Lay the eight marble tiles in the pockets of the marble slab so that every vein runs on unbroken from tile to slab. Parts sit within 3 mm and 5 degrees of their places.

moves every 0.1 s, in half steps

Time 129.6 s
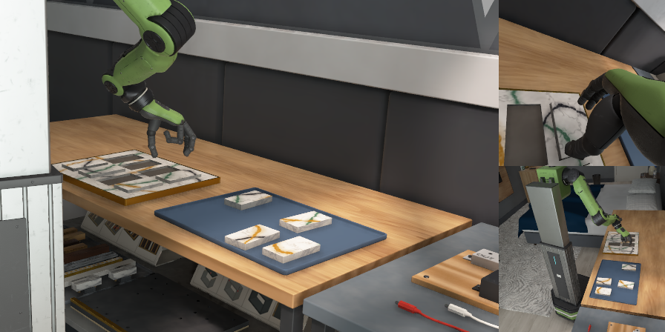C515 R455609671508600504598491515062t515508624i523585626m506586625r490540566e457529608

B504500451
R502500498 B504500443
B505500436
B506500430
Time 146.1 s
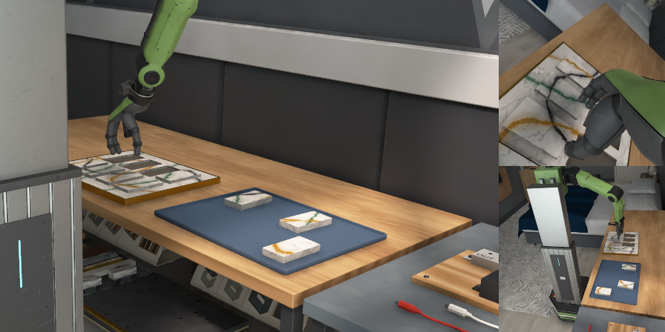C515 R429610676513599492425515564064t515508624i524588625m506587625r490540566e462494639

R604504539497502514500
R614500514497506514500m500499500
R614494492495510515500
R609486477494510517500
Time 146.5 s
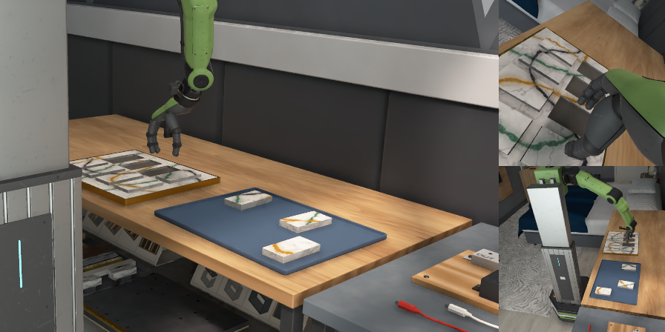C515 R453609678501599488427509568062t515508624i523585626m507585625r490540566e462496637

R597472478496508520500
R583458485498504518500
R561460491499502514500
R539470492498500508500
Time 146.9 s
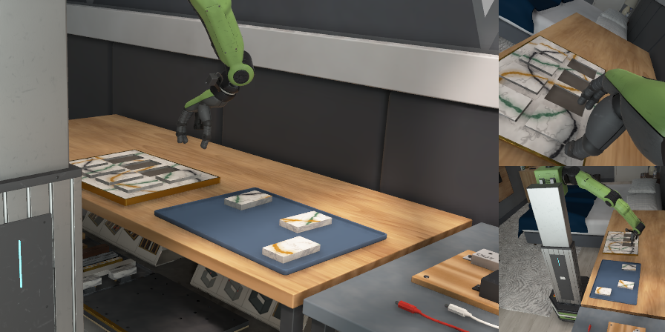C515 R469601675488598486429501570062t515508624i523585626m506585625r490540566e462499633

R515484495499500504500
hold
hold
hold
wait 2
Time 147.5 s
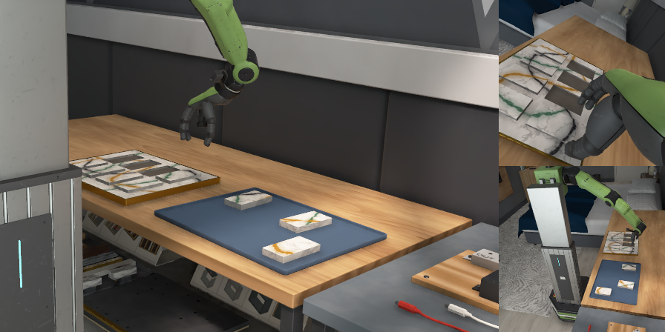C515 R470600674487598486428501570062t515508624i523585626m506585625r490540566e462499633

B497500500
B487500500
B473500501
B459500502
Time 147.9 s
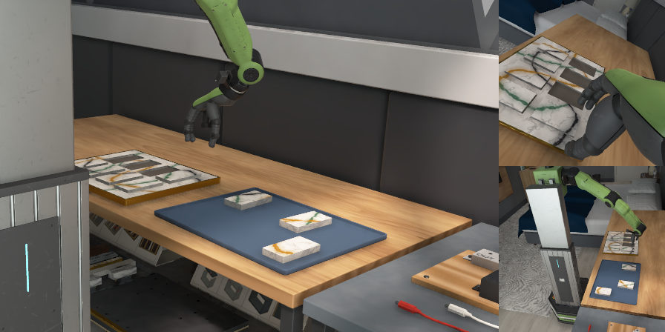C515 R474600670488598486428501570062t515508624i523585626m506585625r490540566e466499629

B449500503
B443500504
B440500504
B441500504
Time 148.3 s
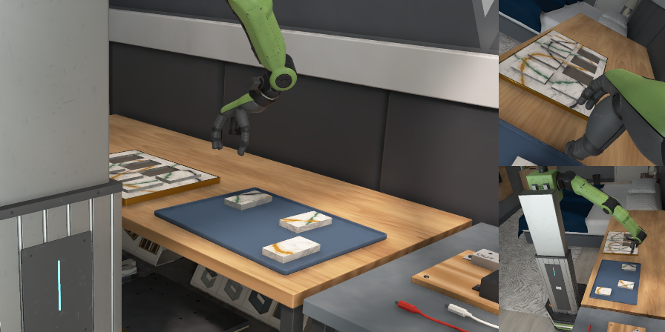C515 R493600653488598486428501569062t515508624i523585626m506585625r490540566e483499614

B445500504
B453500504
B464500502
B477500501
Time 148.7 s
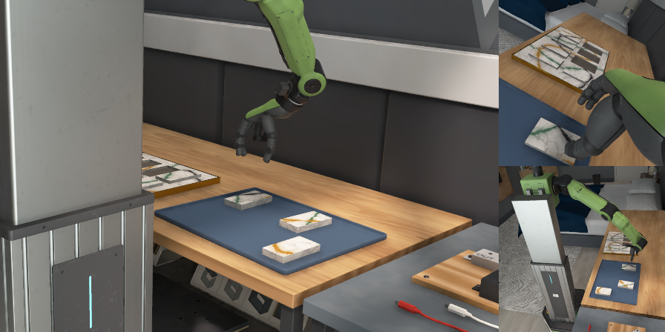C515 R506600641487598486427500568062t515508624i523585626m506585625r490540566e498499601

hold
hold
hold
hold
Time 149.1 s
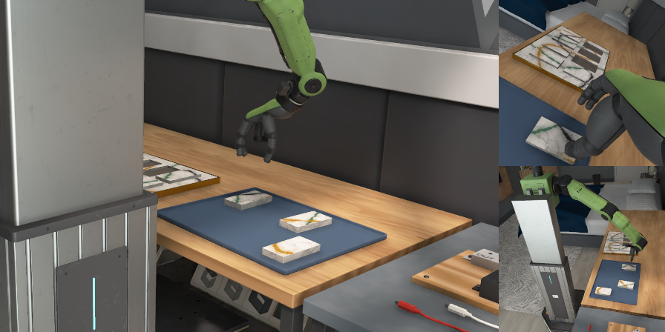C515 R505600642488598486427501568062t515508624i523585626m506585625r490540566e499499600

hold
hold
hold
hold
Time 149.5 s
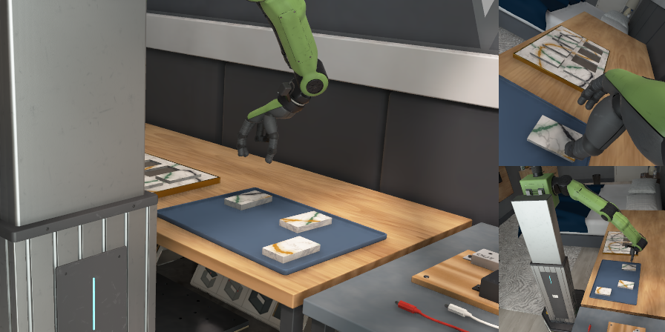C515 R506600641488598486427501568062t515508624i523585626m506585625r490540566e499499600

hold
hold
R500502498
R500512498e500512500
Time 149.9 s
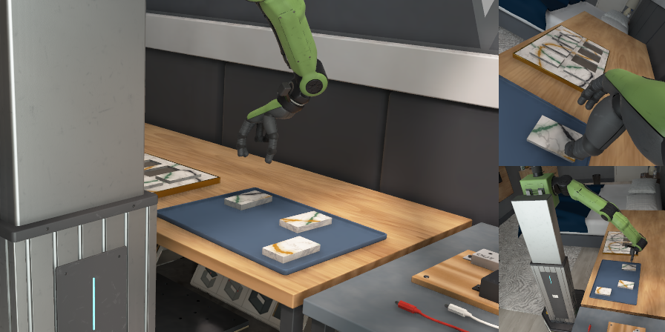C515 R506600641488598486427501568062t515508624i523585626m506585625r490540566e499499599

R500526500e500528500
R500538502e500540500
R500540502e500540502
R500530500e500530502
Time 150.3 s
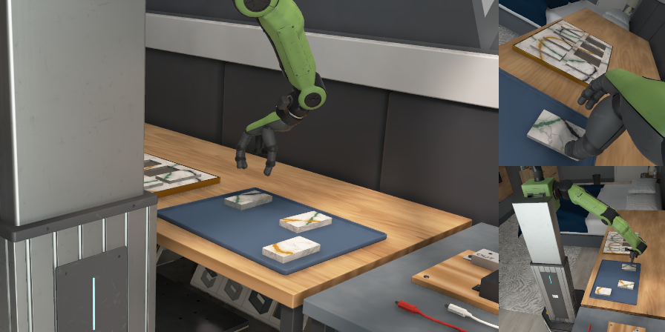C515 R506608641488598486427501568062t515508624i523585626m506585625r490540566e499507599

hold
hold
hold
hold
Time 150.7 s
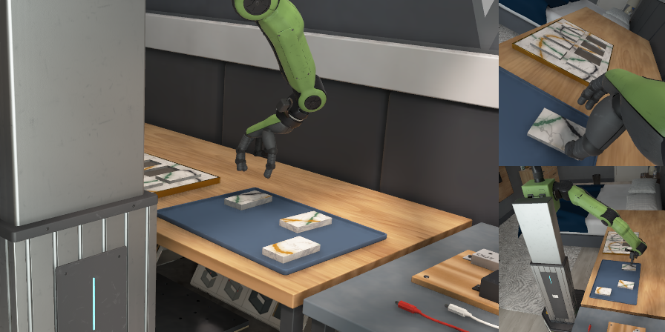C515 R506609641488598486427501568062t515508624i523585626m506585625r490540566e499508600

hold
R495516495503500497500t500497500i500503500m500503500
R490532489506500493500
R489542485509502490500
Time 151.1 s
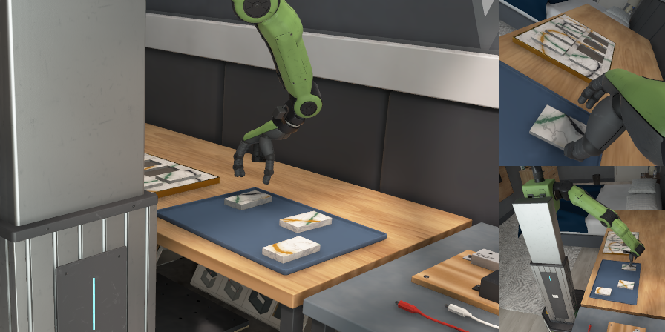C515 R505613640491599489427501569067t515506624i523588626m507588625r490540566e500509598

R489546485511502488500
R492542490511500490500
R495536495512500493500
R499528498510500494500
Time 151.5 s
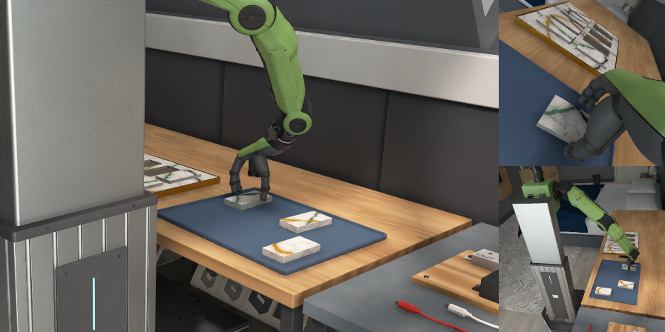C515 R503622638498600497428500569068t515505624i523588626m507588625r490540566e499515593

R500520500507500496500
R500512500
R500504500500500498500
R500500500
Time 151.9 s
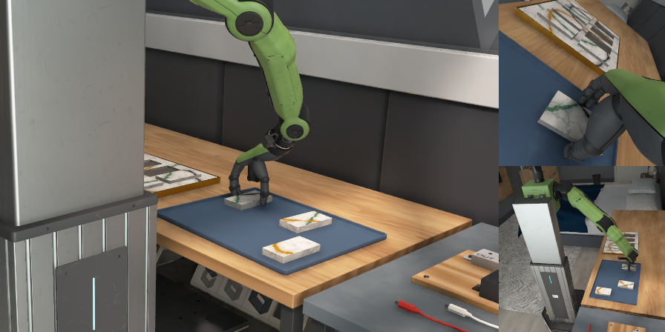C515 R504624638500600499428500569068t515505624i523588626m507588625r490540566e498518592

hold
Rt500505500i500497500m500496500
Rt500506500m500495500
Rt500506500i500496500m500495500
Rt500505500i500496500m500495500
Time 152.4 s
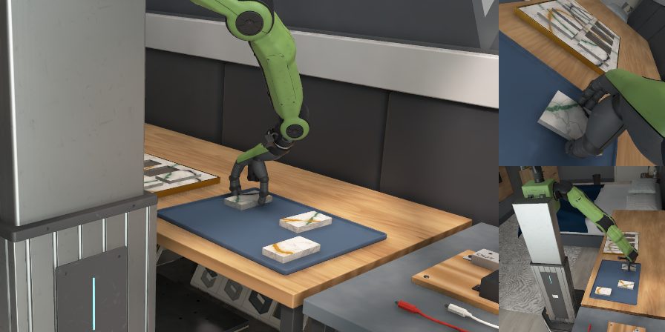C515 R503624638500600499428500569059t515510624i523585626m506584625r490540566e498517592

Rt500504500i500496500m500495500
Rt500504500i500496500m500495500
Rt500499500i500496500m500501500
Ri500501500m500499500
Rt501516498i500493499m500492498r500500499
Rt502533493i499485498m499483496r500500497
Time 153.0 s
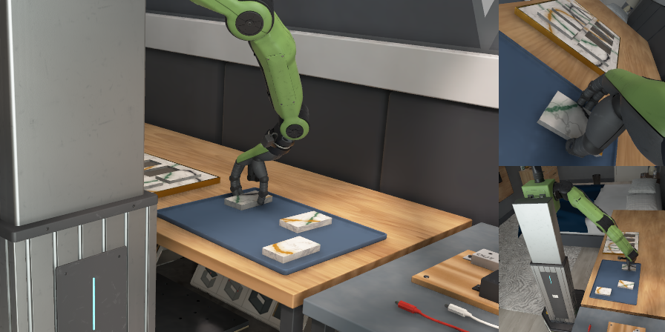C515 R503624638500600499428500569053t515513624i524581626m507581625r490540566e498517592

R500494500500500502500t504544486i498478495m499478493
R501470502492500506500i498479496r500500497
R500444508483500512500t504544485i498476495m499476493r500500497
R490430535477510519500
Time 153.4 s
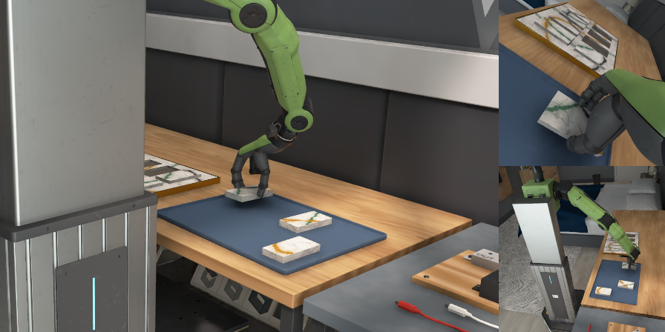C515 R504618639495600493428501569049t515515624i523580625m506580625r490540562e499512595

R480434565478520522500r500500497
R472458592491520510500
R464480607505516497500i499477495m500477493r500501497
R459484612512512493500
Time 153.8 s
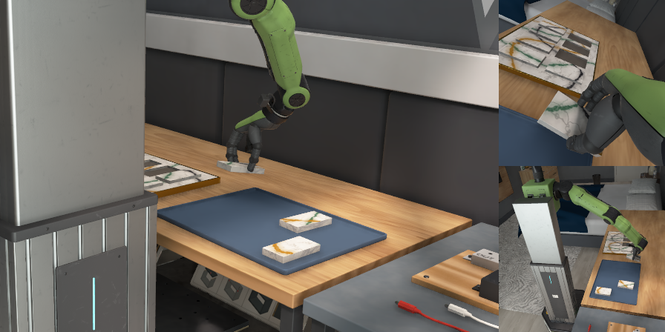C515 R498609657486598487438501578049t515515624i523580625m506579625r490540559e497508606

R456478609514512493500
R450478607514514495500r500501498
R443480604515518497500
R437480600516522502500
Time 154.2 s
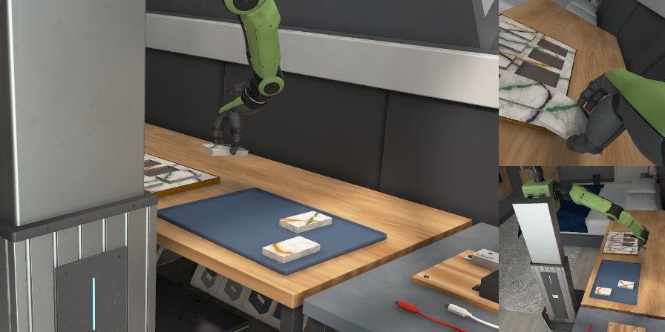C515 R488605677488599497445496583049t515515624i524580625m506579625r490542557e493506614

R432476595515526506500
R429476592515532508500
R424476587516538512500
R419478581514546518500
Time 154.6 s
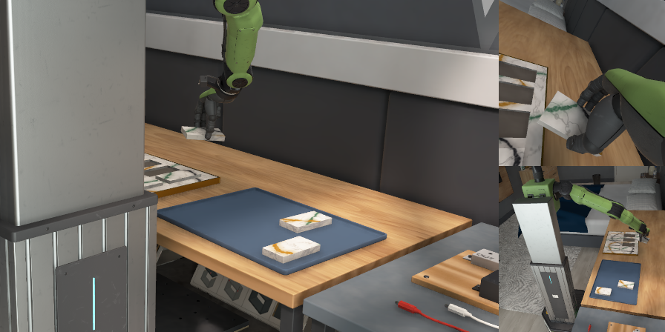C515 R471599700484598512468483593049t515515624i524579625m506579625r490542556e489508619

R419480571513550522500
R425484556509552523500
R428488544507554524500
R433492531504554526500
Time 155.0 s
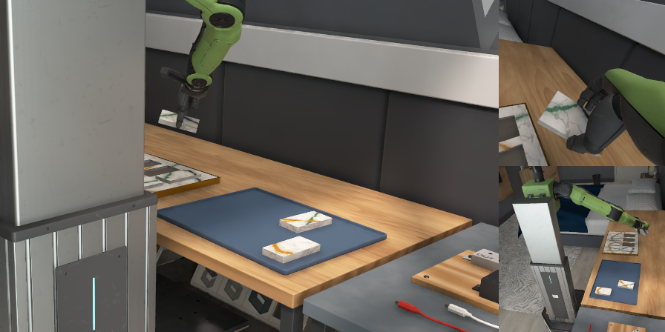C515 R455595714475593527510475596049t515515624i524579625m506579625r490542556e483516619

R437494522502554527500
R442496511498554526500
R444498501496554526500
R447502489494554525500
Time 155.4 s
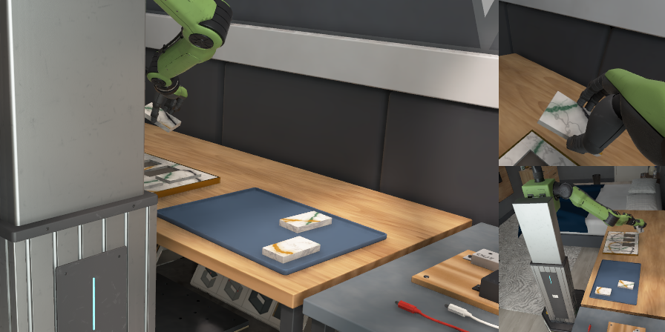C515 R442595717470588537552482584049t515515624i524579625m506579625r490542556e475527619

R450504478492554525500
R451510466489554522500
R451514457487552521500
R449518445483552519500
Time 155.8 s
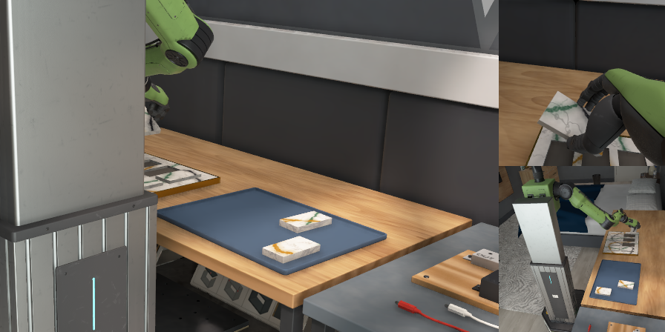C515 R431597711471586542583500556049t515515624i524579625m506579625r490542556e465537617

R450522435482554516500
R449526422478554513500
R451528410475552509500
R460534400472546504500
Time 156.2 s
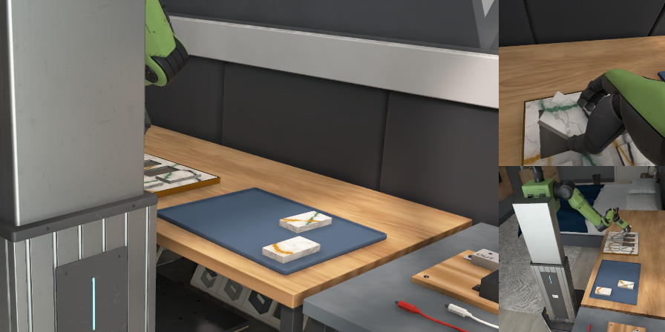C515 R421602694479590539597515518049t515515624i524579625m506579625r490542556e452546614

R467538396471540499500
R468526402472536497500
R465506416476534496500
R471492442484526496500
